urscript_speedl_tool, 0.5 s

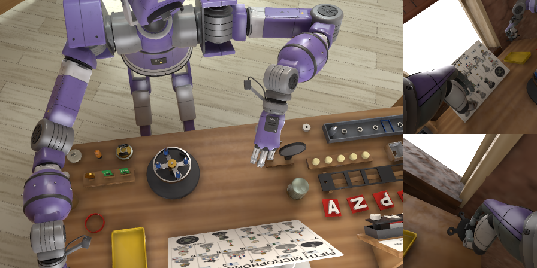R -327 1059 68, 0 100 -1, -4 -1 -100, 4, tips 18 33 106, 18 60 108, 7 44 64, -10 42 57. L 180 904 409, -4 98 -20, 19 20 96, 22, tips 15 -29 124, 24 -66 125, 6 -65 125, -10 -40 66. Base. Camera 1147, 2 89 46, 100 -3 0

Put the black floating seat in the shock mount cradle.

speedl(in_tool([0.000, 0.000, -0.008, 0.00, 0.00, 0.00]), a=5) # right
rq_move(255) # right
set_thumb([0.000, 0.000, 0.000]) # right
set_index([0.000, 0.000, 0.000]) # right
set_middle([0.000, 0.002, -0.001]) # right
set_ring([0.000, 0.002, -0.002]) # right
speedl(in_tool([0.000, 0.000, 0.000, 0.00, 0.00, 0.00]), a=5) # left
rq_move(196) # left
set_thumb([0.000, 0.000, 0.000]) # left
set_index([0.000, 0.000, 0.000]) # left
set_middle([0.000, 0.000, 0.000]) # left
set_ring([0.000, 0.000, 0.000]) # left
set_base([-0.008, 0.000, 0.000])
